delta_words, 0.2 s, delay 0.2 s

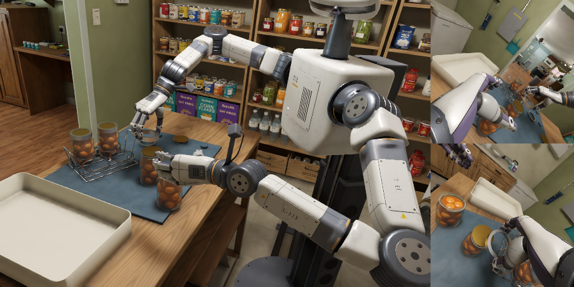R -186 448 928, -8 99 -9, -62 -12 -78, 66, tips 15 7 125, 23 88 126, 6 88 125, -10 42 56, -22 42 51. L -64 395 703, -32 26 91, 94 0 34, 95, tips 15 9 124, 21 -101 126, 4 -102 126, -13 -103 122, -28 -102 104. Base. Camera 623, 4 45 89, 100 -8 0

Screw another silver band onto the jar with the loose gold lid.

R right 21 up 1 near 36 tipnear 1 ccw 6 close 15t501521498i499490500m500488499r500500500l501500500 L right 0 close 1t500500500i500499500m500500500r500500500l499499500 B500500500
